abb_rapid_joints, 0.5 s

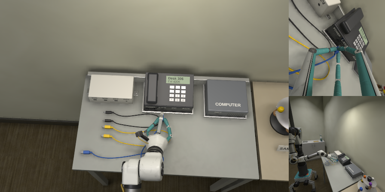R joints 5 20 -12 103 11 -48 73, 680 -281 45, 82 10 -56, 37 -84 39, 8, tips 0 -7 198, 6 4 200, -11 13 200. Torso joints 421. Base. Camera 266 -347 1248, 38 12 -92, 29 -96 -1
MoveAbsJ [4.9,19.9,-11.7,103.3,11.0,-47.6,73.3], vmax, fine, tool0;
g_MoveTo 7.9;
Set_thumb [0.0,-7.0,197.8];
Set_index [5.6,4.5,199.9];
Set_middle [-10.9,12.7,199.8];
Set_torso [421.5];
Set_base [0.0,0.0,0.0];

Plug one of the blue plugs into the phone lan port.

MoveAbsJ [6.7,18.3,-11.9,100.9,9.4,-46.6,73.4], vmax, fine, tool0;
g_MoveTo 0.0;
Set_thumb [0.0,5.4,193.3];
Set_index [-5.5,-1.0,195.4];
Set_middle [0.7,-0.1,194.5];
